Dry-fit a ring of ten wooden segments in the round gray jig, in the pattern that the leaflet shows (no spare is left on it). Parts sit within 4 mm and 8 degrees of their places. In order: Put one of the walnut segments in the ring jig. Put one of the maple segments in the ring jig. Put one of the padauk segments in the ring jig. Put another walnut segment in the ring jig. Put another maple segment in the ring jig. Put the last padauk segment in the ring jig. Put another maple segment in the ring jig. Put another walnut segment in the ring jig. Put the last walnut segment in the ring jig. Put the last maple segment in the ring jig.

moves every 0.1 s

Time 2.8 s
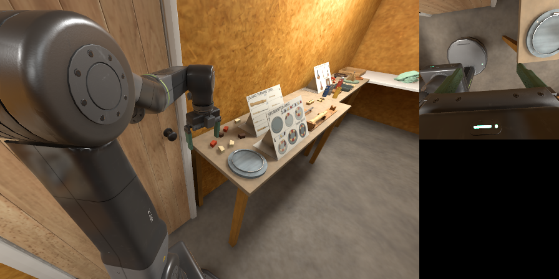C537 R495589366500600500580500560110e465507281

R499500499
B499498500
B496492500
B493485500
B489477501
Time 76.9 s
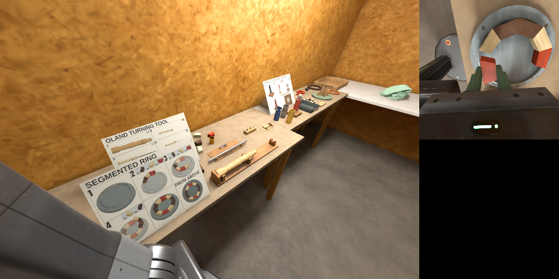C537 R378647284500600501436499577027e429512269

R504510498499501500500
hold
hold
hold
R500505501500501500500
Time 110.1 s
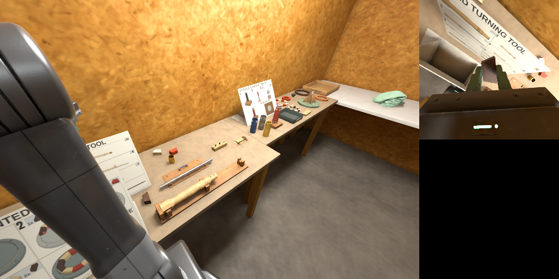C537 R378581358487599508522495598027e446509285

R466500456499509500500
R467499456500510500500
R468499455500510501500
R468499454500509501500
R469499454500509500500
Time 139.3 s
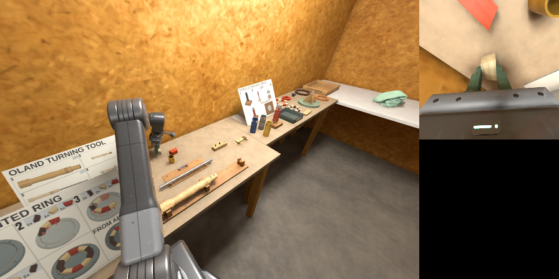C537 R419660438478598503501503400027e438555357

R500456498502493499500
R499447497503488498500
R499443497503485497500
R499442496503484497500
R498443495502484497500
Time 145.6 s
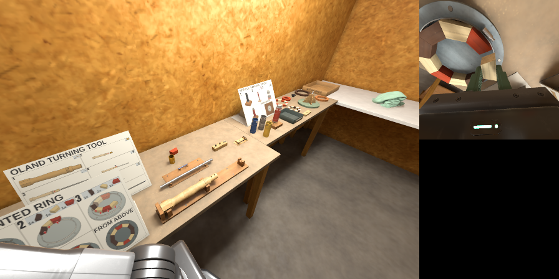C537 R307650270523597497499503600027e377551263

hold
hold
R502504500
R502509499
R502511499
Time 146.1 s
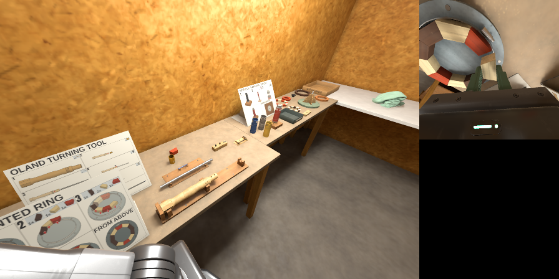C537 R308652270523597497499503600027e376551263

R502510498
R502506497
R501503496
R501501497
R501502498
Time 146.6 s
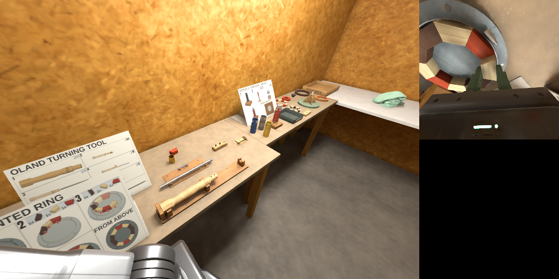C537 R308655269523597497499503600027e376553262

R501504499
R501506499
R501506500
R501506501
R501504501
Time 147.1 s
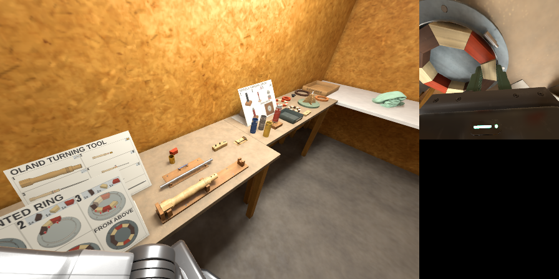C537 R308659269523597497499503600027e374555262

R501502500
hold
hold
R502500500500499500517
hold
hold
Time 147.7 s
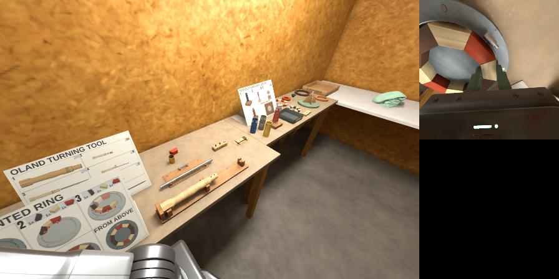C537 R308659269523597498499503600027e374555262

hold
R501499500
hold
hold
hold
R501488500
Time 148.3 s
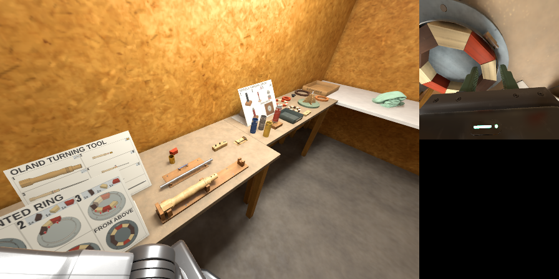C537 R308659269523597498499503600044e374555262

R501475500500500501500
R501462500500500504500
R500455499501500508527
R499450496501500510500
R500452494501500509540
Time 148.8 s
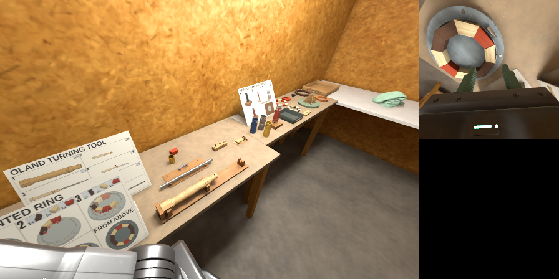C537 R307637268511599499498501600063e384542262

R500458490501500508540
R500467485501500508537
R501481483501500506500
R502493484500500504500
R502499490
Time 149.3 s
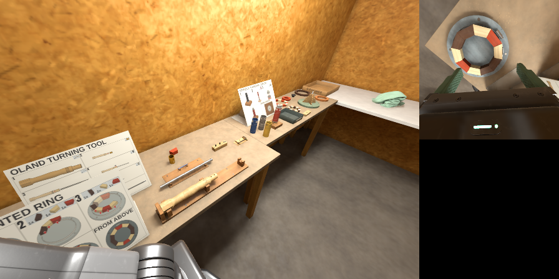C537 R307626261500600500498500600110e393534259

hold
hold
R501500501
hold
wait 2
R501500500
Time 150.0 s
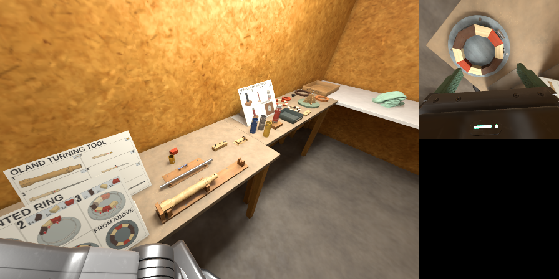C537 R307626260500600500498500600110e393533259

hold
hold
hold
hold
hold
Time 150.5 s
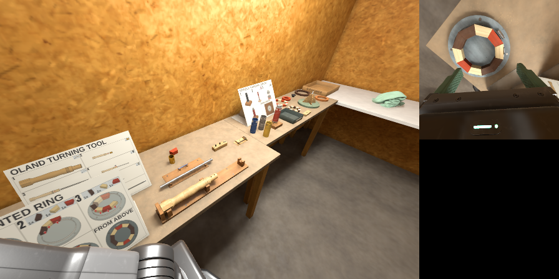C537 R307626260500600500498500600110e393534259

hold
hold
hold
hold
hold
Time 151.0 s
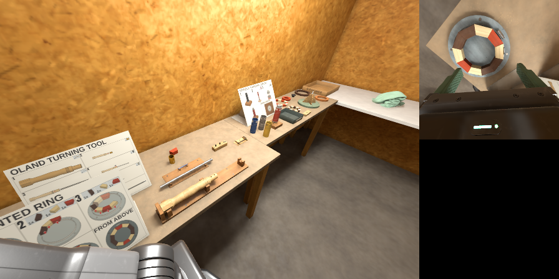C537 R307626260500600500498500600110e393534259

done
